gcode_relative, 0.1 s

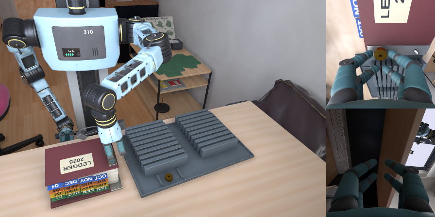R 267 -111 622, 98 15 13, -15 12 98, 16, tips 19 -16 131, 19 17 131, -19 16 131, -19 -16 131. L 559 91 858, -1 14 -99, -99 -11 0, 30, tips 19 23 131, 19 -24 132, -19 -10 128, -19 12 128. Base. Camera 1111 73 1438, -77 23 -59, 25 97 6

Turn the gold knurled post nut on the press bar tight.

T1 G91 G1 X0.0 Y0.0 Z0.0 A0.0 B0.0 C0.0 S16.7
T2 G91 G1 X-2.8 Y-2.3 Z0.1 A0.0 B0.0 C11.6 S28.1
T2 M100 (thumb) 0.0 -0.9 0.1
T2 M100 (middle) 0.0 -3.9 0.6
T2 M100 (ring) 0.0 3.1 0.6
